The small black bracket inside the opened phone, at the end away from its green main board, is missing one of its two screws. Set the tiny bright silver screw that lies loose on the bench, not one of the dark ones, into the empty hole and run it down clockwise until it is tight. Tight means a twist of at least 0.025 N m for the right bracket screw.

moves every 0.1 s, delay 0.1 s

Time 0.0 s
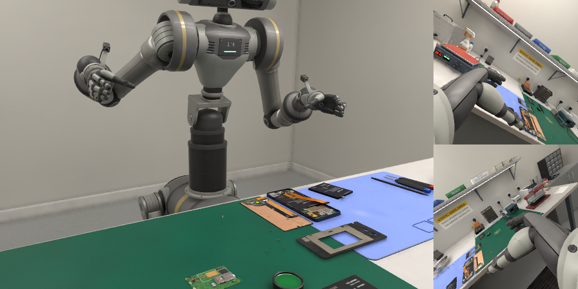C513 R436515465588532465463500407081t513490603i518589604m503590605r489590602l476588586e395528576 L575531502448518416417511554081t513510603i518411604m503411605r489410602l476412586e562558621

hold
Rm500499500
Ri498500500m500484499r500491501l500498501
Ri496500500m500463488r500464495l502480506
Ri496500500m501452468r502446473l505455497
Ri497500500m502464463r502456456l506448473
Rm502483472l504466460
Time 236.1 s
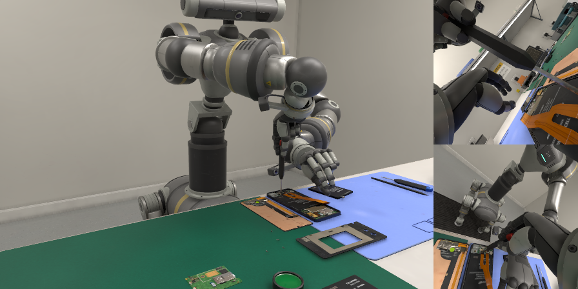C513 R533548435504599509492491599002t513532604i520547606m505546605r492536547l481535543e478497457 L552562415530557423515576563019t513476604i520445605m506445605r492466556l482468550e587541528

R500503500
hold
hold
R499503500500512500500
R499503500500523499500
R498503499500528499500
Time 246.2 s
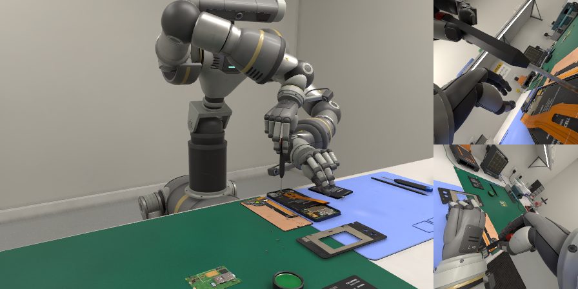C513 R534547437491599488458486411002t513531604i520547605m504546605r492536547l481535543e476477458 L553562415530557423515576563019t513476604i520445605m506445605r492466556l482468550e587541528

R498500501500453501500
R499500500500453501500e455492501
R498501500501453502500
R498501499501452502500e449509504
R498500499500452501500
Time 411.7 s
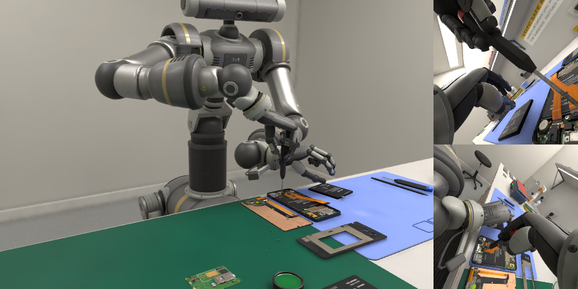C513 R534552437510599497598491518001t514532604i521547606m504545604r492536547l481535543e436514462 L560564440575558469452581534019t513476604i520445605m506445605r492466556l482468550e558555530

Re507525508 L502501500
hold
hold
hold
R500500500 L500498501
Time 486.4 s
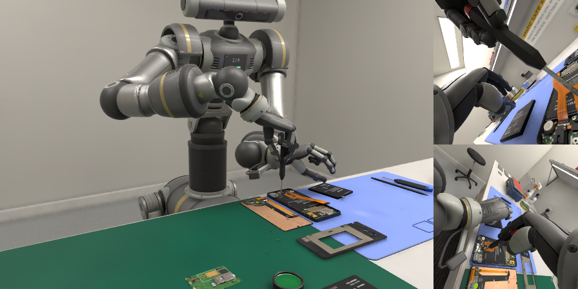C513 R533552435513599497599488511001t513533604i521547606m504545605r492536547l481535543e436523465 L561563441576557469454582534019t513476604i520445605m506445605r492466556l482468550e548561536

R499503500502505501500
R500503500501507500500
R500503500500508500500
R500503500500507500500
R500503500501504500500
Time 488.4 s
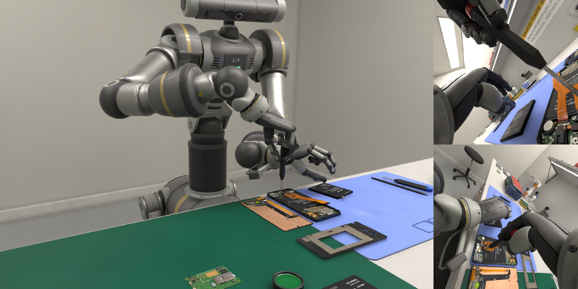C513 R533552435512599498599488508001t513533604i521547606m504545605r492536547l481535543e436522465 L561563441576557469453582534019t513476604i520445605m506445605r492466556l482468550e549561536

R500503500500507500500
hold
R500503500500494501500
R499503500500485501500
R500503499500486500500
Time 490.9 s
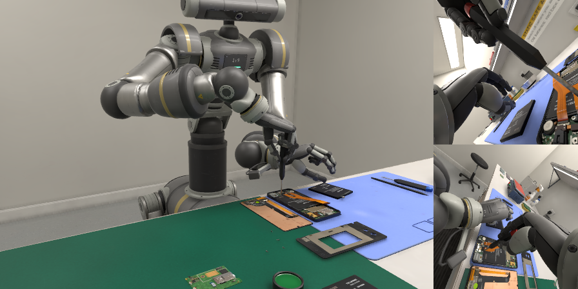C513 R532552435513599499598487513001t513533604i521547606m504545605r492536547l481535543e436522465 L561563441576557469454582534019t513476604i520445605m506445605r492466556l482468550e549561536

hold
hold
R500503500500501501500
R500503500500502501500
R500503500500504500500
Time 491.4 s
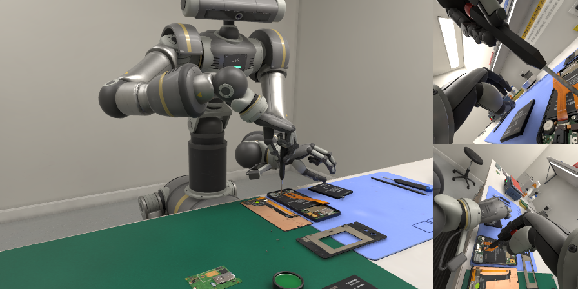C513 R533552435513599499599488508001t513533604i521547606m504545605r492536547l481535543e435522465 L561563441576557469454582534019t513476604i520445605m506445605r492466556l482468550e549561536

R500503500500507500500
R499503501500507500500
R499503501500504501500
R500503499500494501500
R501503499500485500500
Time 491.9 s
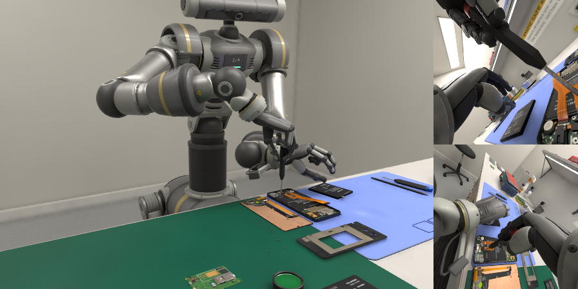C513 R532552436512599497599488500001t513533604i521547606m504546605r492536547l481535543e433522466 L561563441576557469454582534019t513476604i520445605m506445605r492466556l482468550e549561536

R500503499500486500500
R500503500500492501500
R500503500500501501500
R500503500500508500500
R499503500500508500500
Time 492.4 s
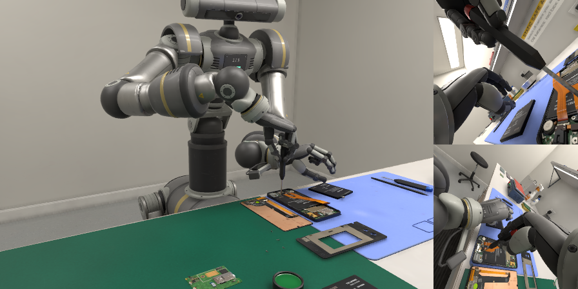C513 R533552435512599499598488512001t513533604i521547606m504545605r492536547l481535543e436522465 L561563441576557469453582534019t513476604i520445605m506445605r492466556l482468550e549561536

hold
hold
R500503499501498501500
R500503499501497501500
R501503499501500501500
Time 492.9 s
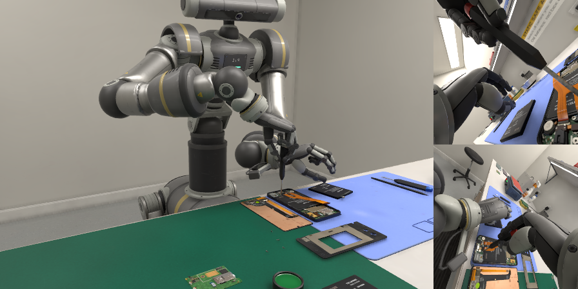C513 R533552435512599499599488509001t513533604i521547606m504545605r492536547l481535543e435522465 L561563441576557469454582534019t513476604i520445605m506445605r492466556l482468550e549561536

R500503500500505500500
R500503500500507500500
hold
R500503500500494501500
R500503500500485501500
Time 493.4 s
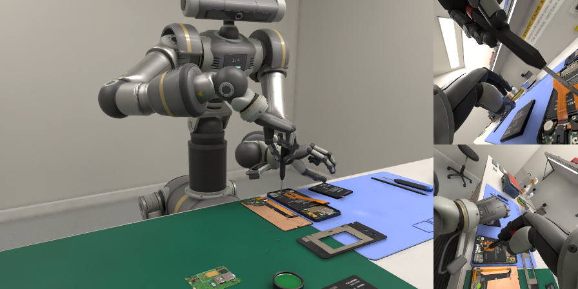C513 R533552435512599498599488504001t513533604i521547606m504545605r492536547l481535543e435522465 L561563441576557469454582534019t513476604i520445605m506445605r492466556l482468550e549561536

R500503499500486500500
R500503499500492500500
R500503500500501501500
R500503500500508501500e494497501
R500503500500508500500
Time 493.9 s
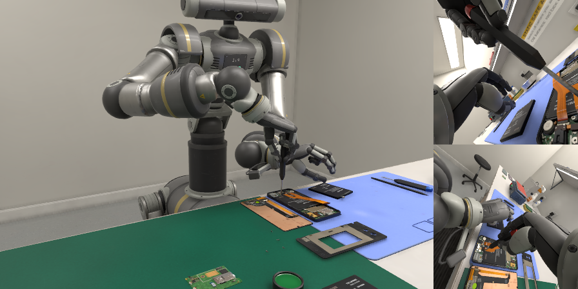C513 R533552435512599500598489516001t513533604i521547606m504545605r492536547l481535543e438522464 L561563441576557469453582534019t513476604i520445605m506445605r492466556l482468550e549561536

hold
hold
hold
R499503500
R498503500500502500500
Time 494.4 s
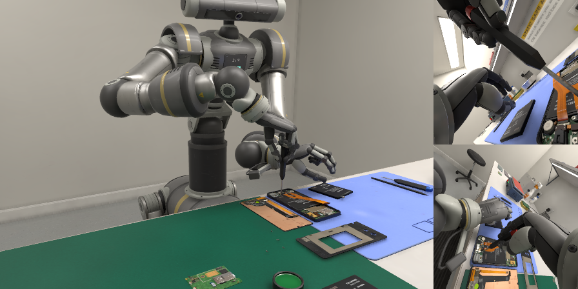C513 R533552435512599499599488511001t513533604i521547606m504545605r492536547l481535543e436521465 L561563441576557469454582534019t513476604i520445605m506445605r492466556l482468550e549561536

R499503500500505500500
R499503500500507500500
R500503500500507500500
hold
R500503500500494500500
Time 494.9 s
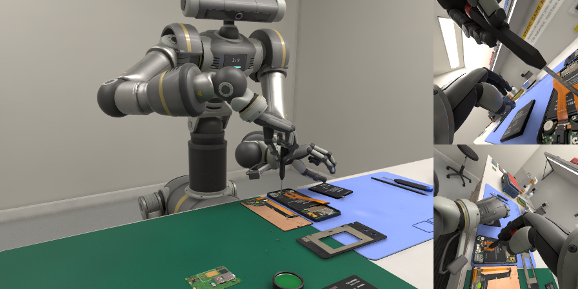C513 R533552435512599498599488502001t513533604i521547606m504546605r492536547l481535543e434521465 L561563441576557469454582534019t513476604i520445605m506445605r492466556l482468550e549561536

R500503499500485500500
R500503499500485501500
R500503500500492501500
R500503500500502500500
R499503500500509500500
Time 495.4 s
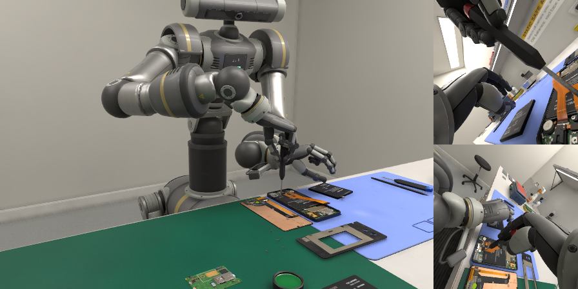C513 R533552435512599500598488518001t513533604i521547606m504545605r492536547l481535543e437522464 L561563441576557469453582534019t513476604i520445605m506445605r492466556l482468550e549561536

R499503500
hold
R500503500501501500500
R500503500
hold
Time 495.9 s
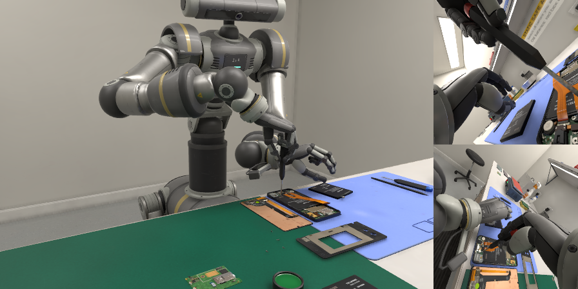C513 R533552435513599499599487510001t513533604i521547606m504545605r492536547l481535543e435522465 L561563441576557469454582534019t513476604i520445605m506445605r492466556l482468550e549561536

hold
R500503500500499501500
R501503500499500501500
R501503500499504501500
R500503500500508501500
R500503500500509500500
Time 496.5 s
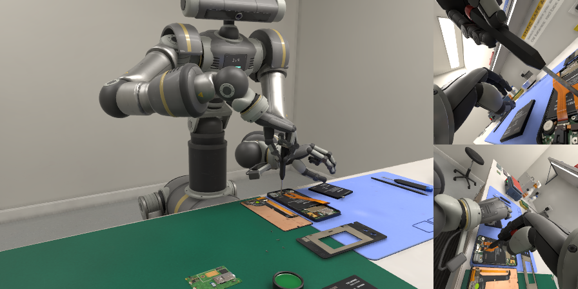C513 R533552435512599498599488508001t513533604i521547606m504545605r492536547l481535543e435522465 L561563441576557469453582534019t513476604i520445605m506445605r492466556l482468550e549561536

R500503500500506500500
R499503500500493501500
R499503499500480501500
R500503499500480500500e512499495
R501503499501489500500
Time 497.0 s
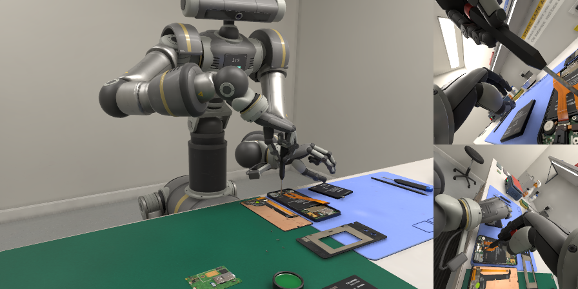C513 R533552436512599498599489508001t513533604i521547606m504545605r492536547l481535543e436522465 L561563441576557469454582534019t513476604i520445605m506445605r492466556l482468550e549561536

R500503500500502500500
R500503500500511500500
R499503500500510501500
hold
hold
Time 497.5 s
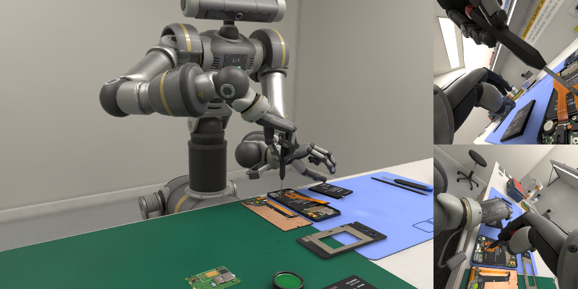C513 R533552435512599499599488511001t513533604i521547606m504545605r492536547l481535543e436521464 L561563441576557469454582534019t513476604i520445605m506445605r492466556l482468550e549561536

hold
R499503500500502500500
R499503500500504500500
R500503500501507500500
R500503500500509500500
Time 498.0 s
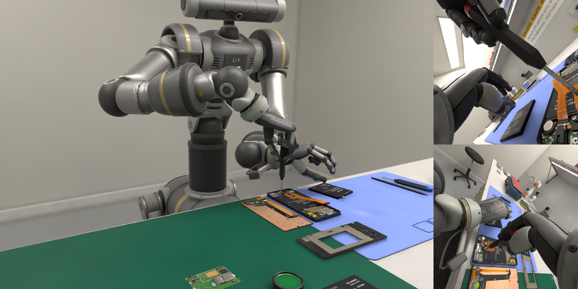C513 R533552435512599498599488508001t513533604i521547606m504545605r492536547l481535543e435521465 L561563441576557469454582534019t513476604i520445605m506445605r492466556l482468550e549561536

R499503500500509500500
R499503500500506500500
R500503499500493500500
R501503499500480501500
R501503499500480501500
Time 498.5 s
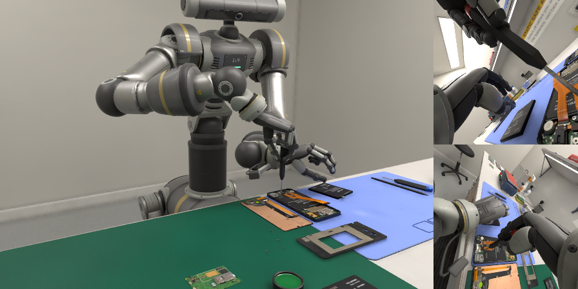C513 R533552435512599497599488501001t513533604i521547606m504546605r492536547l481535543e434521465 L561563441576557469454582534019t513476604i520445605m506445605r492466556l482468550e549561536

R500503500500489500500
R499503500500502500500
R499503500501511500500
R499503500501510500500e493497501
hold
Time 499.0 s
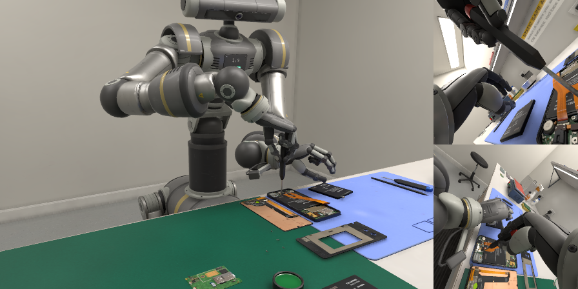C513 R533552435513599499599488512001t513533604i521547606m504546605r492536547l481535543e436521465 L561563441576557469453582534019t513476604i520445605m506445605r492466556l482468550e549561536

hold
R500503500
hold
hold
R500503500500501502500
R500503500501502503500
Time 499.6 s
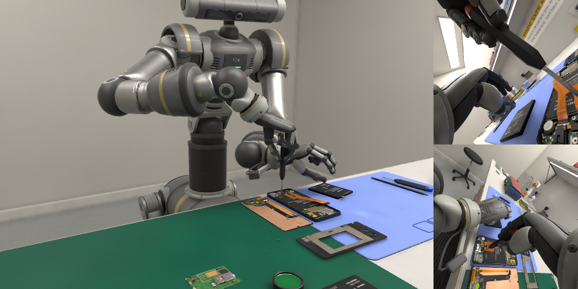C513 R533552435513599499599487508001t513533604i521547606m504546605r492536547l481535543e435520465 L561563441576557469454582534019t513476604i520445605m506445605r492466556l482468550e549561536

R500503500501506502500
R500503500500509500500
R500503500500509500500
R500503500500506500500
R500503499500493501500
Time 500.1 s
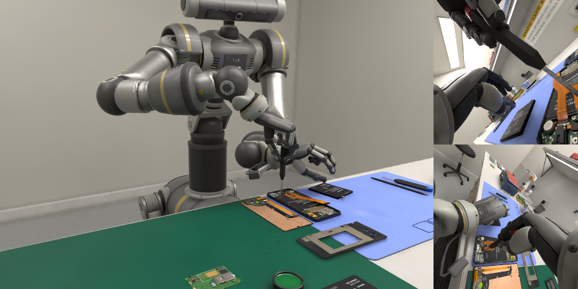C513 R533552435511599498599489497001t512533604i521547606m504546605r492536547l481535543e434520465 L561563441576557469454582534019t513476604i520445605m506445605r492466556l482468550e549561536

R499503499500480501500
R500503499500480500500
R500503499500489500500
R500503500500502500500
R500503500501512501500
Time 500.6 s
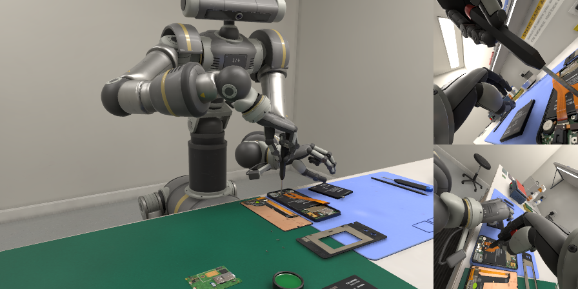C513 R533552435511599500598489518001t513533604i521547606m504545605r492536547l481535543e437520464 L561564441576557469453582534019t513476604i520445605m506445605r492466556l482468550e549561536

R499503500501510501500
hold
R500503500
hold
hold
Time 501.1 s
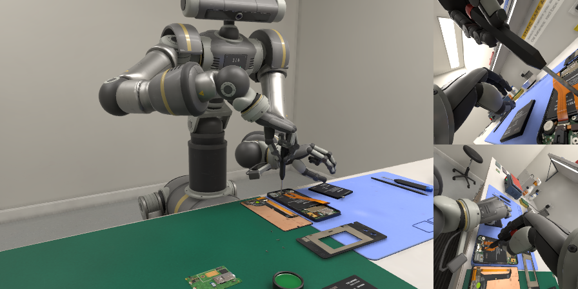C513 R533552435511599500599489507001t513533604i521547606m504546605r492536547l481535543e436520464 L561563441576557469453582534019t513476604i520445605m506445605r492466556l482468550e549561536

R500503501499500500500
R500503501498500500500
R500503501499504500500
R500503500500508500500
R499503500500509501500
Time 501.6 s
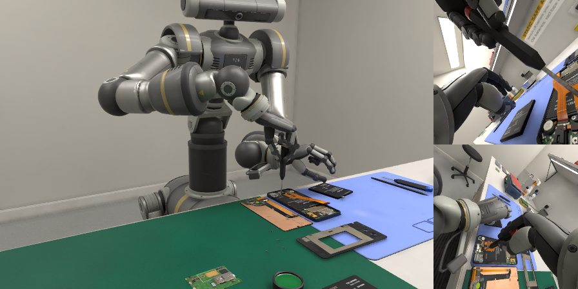C513 R533552436511599498599489505001t513533604i521547606m504546605r492536547l481535543e435520464 L561563441576557469454582534019t513476604i520445605m506445605r492466556l482468550e549561536

R499503500500506501500
R500503499500493500500
R500503499500480500500e509498496
R500503499500481500500
R500503499500489500500
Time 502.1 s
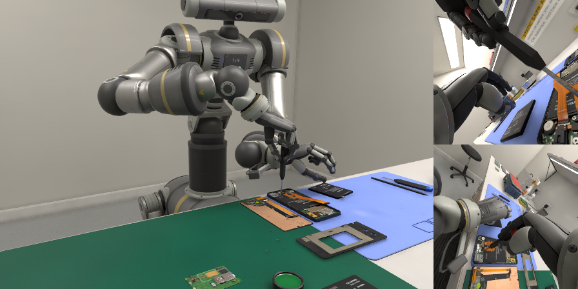C513 R533552436511599498599489510001t513533604i521547606m504545605r492536547l481535543e435520464 L561563441576557469454582534019t513476604i520445605m506445605r492466556l482468550e549561536

R500503500500502501500
R500503500500511501500
R499503500500510500500
hold
hold
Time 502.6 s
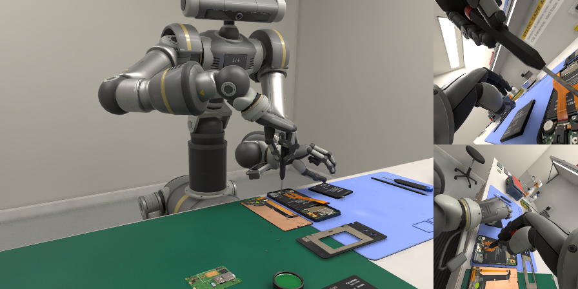C513 R533552435511599498599489508001t513533604i521547606m504546605r492536547l481535543e435519464 L561563441576557469454582534019t513476604i520445605m506445605r492466556l482468550e549561536

R500503499501501501500
R499503499
R499503499501505500500
R499503500501509500500
R499503500500510500500
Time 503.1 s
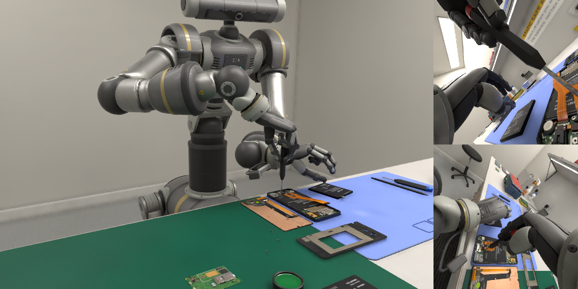C513 R533552435511599498599489504001t513533604i521547606m504546605r492536547l481535543e435519464 L561563441576557469454582534019t513476604i520445605m506445605r492466556l482468550e549561536

hold
R500503500500492501500
R500503500500480501500
R501503499500481500500
R500503499500489500500
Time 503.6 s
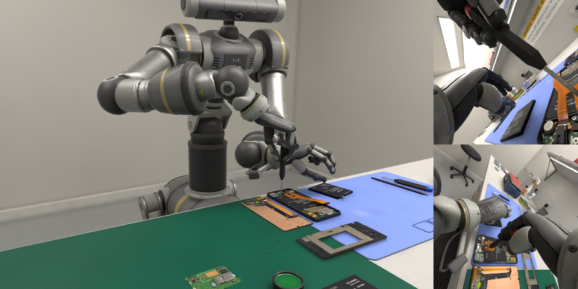C513 R533552435511599499599489509001t513533604i521547606m504545605r492536547l481535543e435520464 L561563441576557469454582534019t513476604i520445605m506445605r492466556l482468550e549561536

R500503500500502500500
R499503500501511501500
R499503500501510501500
hold
R500503500500501500500
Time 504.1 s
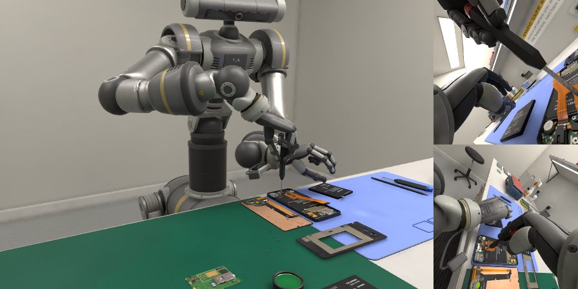C513 R533552435511599499599490507001t513533604i521547606m504545605r492536547l481535543e435520464 L561563441576557469454582534019t513476604i520445605m506445605r492466556l482468550e549561536

hold
hold
hold
R500503500500497500500
R500503500500496500500
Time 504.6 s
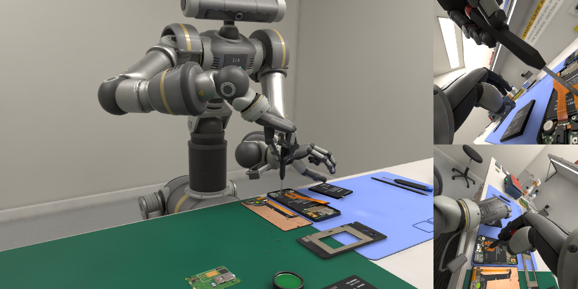C513 R533552435511599499599489507001t513533604i521547606m504545605r492536547l481535543e435520464 L561563441576557469454582534019t513476604i520445605m506445605r492466556l482468550e549561536

R500503500500501500500
R499503500500507500500e495496501
R499503500500509501500
R499503500500506501500
R500503500500492500500
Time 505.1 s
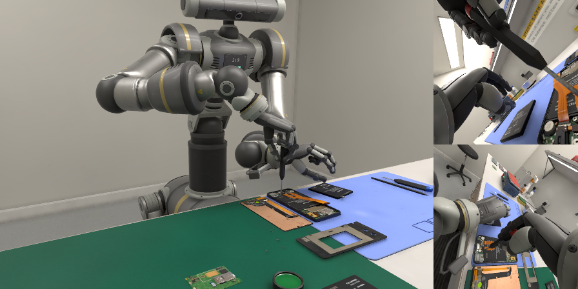C513 R533552435511599498599489501001t513533604i521547606m504546605r492536547l481535543e434519464 L561563441576556469454582534019t513476604i520445605m506445605r492466556l482468550e549561536

R500503499500480500500
R501503499500481500500
R501503500500489500500
R500503500500502501500
R499503499500511501500
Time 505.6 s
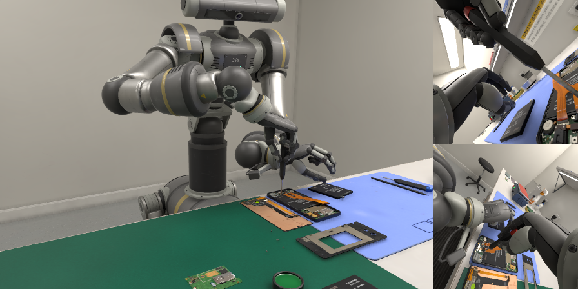C513 R533552435512599500597489522001t513533604i521547606m504545605r492536547l481535543e438519463 L561563441576557469453582534019t513476604i520445605m506445605r492466556l482468550e549561536

R499503500500510500500
hold
hold
hold
R499503500500513501500
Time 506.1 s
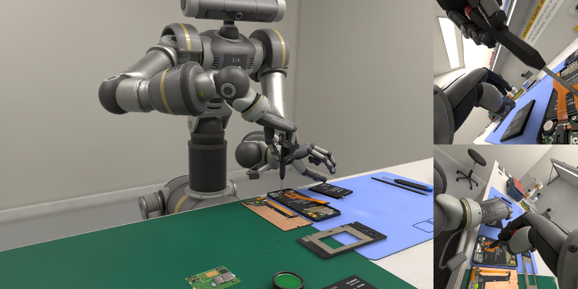C513 R533552435511599499599489511001t513533604i521547606m504545605r492536547l481535543e436519464 L561563441576557469453582534019t513476604i520445605m506445605r492466556l482468550e549561536

R499503500500526500500
R499503501500524500500
R500503501501516500500
R500503500501511500500
R499503500500506500500
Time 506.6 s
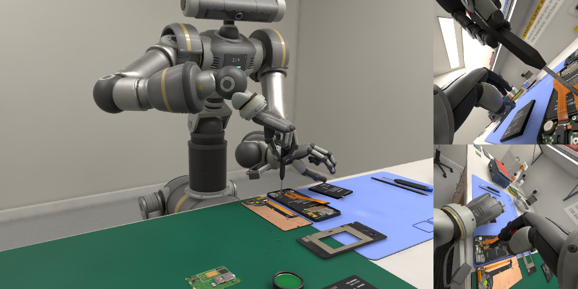C513 R533552436511599496597489479001t512533604i521547606m504546605r492536547l481535543e432519465 L561563441576557469453582534019t513476604i520445605m506445605r492466556l482468550e549561536

R499503499500492500500
R500503499500479500500
R501503499500481500500
R500503500500490501500e503497497
R499503500500507501500
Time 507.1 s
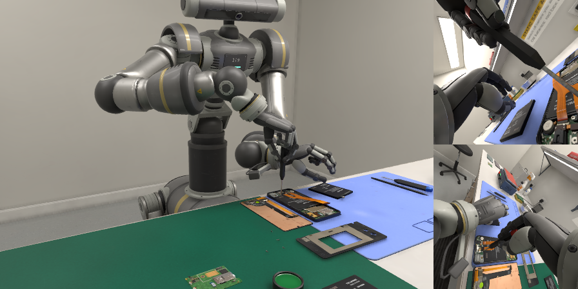C513 R533552435512599498599488497001t513533604i521547606m504545605r492536547l481535543e433519465 L561564441576557469453582534019t513476604i520445605m506445605r492466556l482468550e549561536

R499503500500520500500
R500503501500519500500
R500503500500511500500
R500503499500498501500
R499503500500488501500
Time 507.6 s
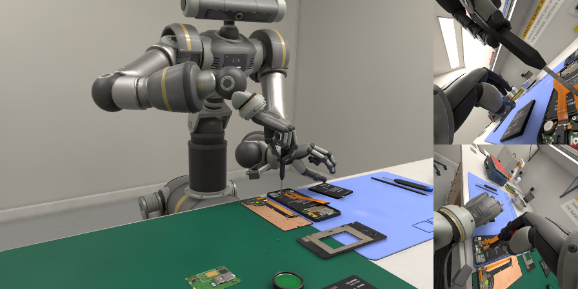C513 R533552436511599495596488476001t512533604i521547606m504546605r492536547l481535543e431518465 L561563441576557469453582534019t513476604i520445605m506445605r492466556l482468550e549561536

R500503500500490500500
hold
hold
R500503499501508500500
R500503499501516500500
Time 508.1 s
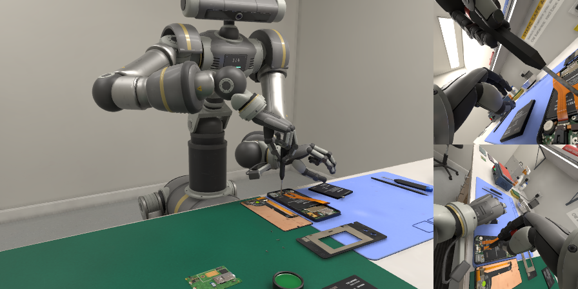C513 R533552435511599496598488485001t513533604i521547606m504546605r492536547l481535543e432518465 L561563441576557469454582534019t513476604i520445605m506445605r492466556l482468550e549561536

R499503500501516500500
R499503501500513501500
R500503500500510501500
R500503500500506500500
R500503500500492500500
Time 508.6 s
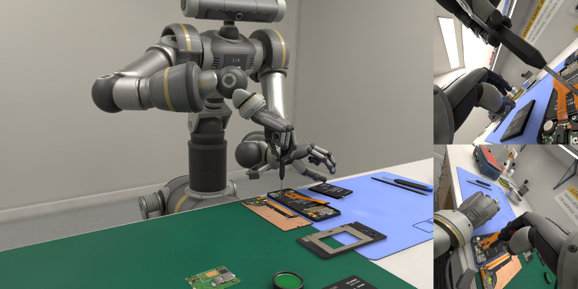C513 R533552435510599494592488462001t512533604i521547606m504546605r492536547l481535543e431518465 L561563441576557469454582534019t513476604i520445605m506445605r492466556l482468550e549561536

R500503499500480501500
R500503498500481501500
R500503499500490500500
R499503501501507500500e498498500
R499503501501520500500
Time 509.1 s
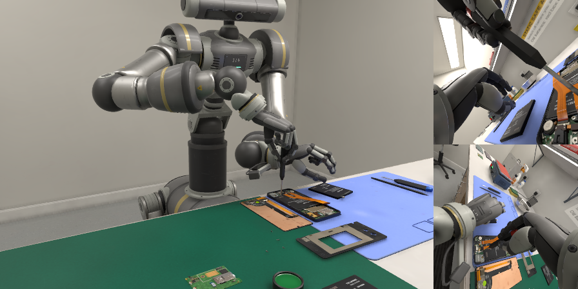C513 R533552435511599496598488482001t513533604i521547606m504545605r492536547l481535543e432518465 L561563441576557469453582534019t513476604i520445605m506445605r492466556l482468550e549561536

R500503501500519500500
R500503500500511500500
R500503499500498501500
R500503499500488501500
R500503499500490500500
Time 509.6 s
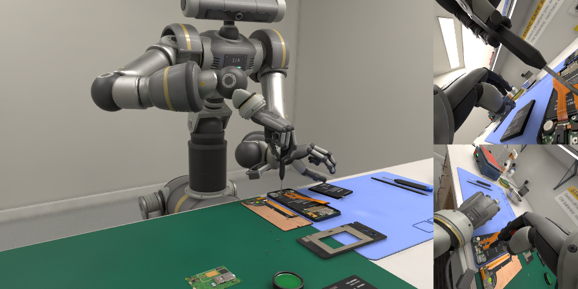C513 R533552436510599494594489466001t513533604i521547606m504546605r492536547l481535543e431518465 L561563441576557469454582534019t513476604i520445605m506445605r492466556l482468550e549561536

hold
hold
R499503500501512500500
R499503500502523500500
R499503500501522500500
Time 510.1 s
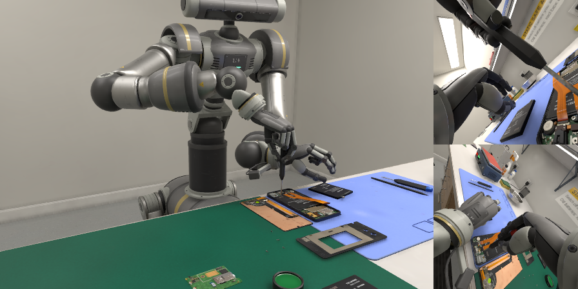C513 R533552436511599494592488461001t513533604i521547606m504546605r492536547l481535543e431517465 L561563441576557469454582534019t513476604i520445605m506445605r492466556l482468550e549561536

R500503500500515500500
R500503500500511500500
hold
R500503500501492501500
R500503500500480501500
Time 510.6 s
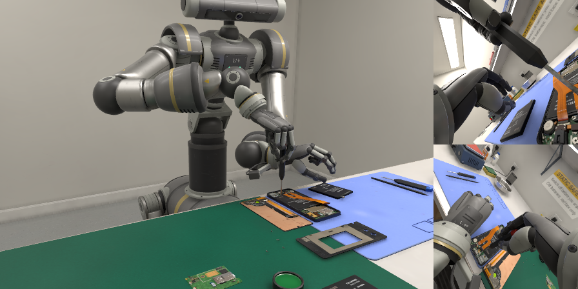C513 R533552436510599493582488444001t512533604i521547606m504546605r492536547l481535543e432520465 L561563441576557469453582534019t513476604i520445605m506445605r492466556l482468550e549561536

R499503499500481500500e496491499
R500503499500490500500
R500503500500507501500
R500503501501520501500
R500503501501519500500
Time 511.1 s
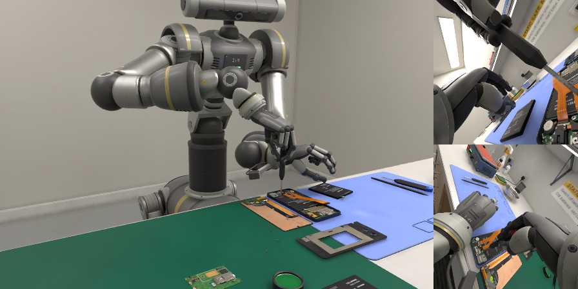C513 R533552436510599494588489454001t513533604i521547606m504546605r492536547l481535543e431517465 L561563441576557469454582534019t513476604i520445605m506445605r492466556l482468550e549561536

R500503500500511500500
R499503499500498500500
R500503500500489500500
R499503499500490501500
hold
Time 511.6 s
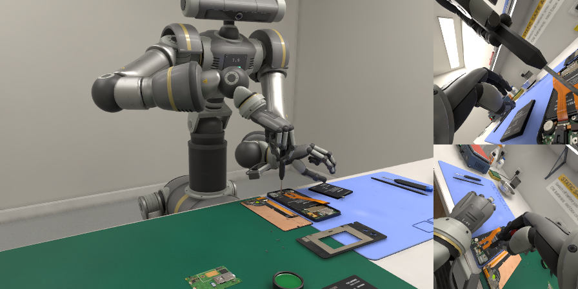C513 R533552436510599493586488450001t513533604i521547606m504546605r492536547l481535543e431518465 L561563441576557469454582534019t513476604i520445605m506445605r492466556l482468550e549561536

R500503500
hold
hold
R500503501500513500500
R501503501500526500500
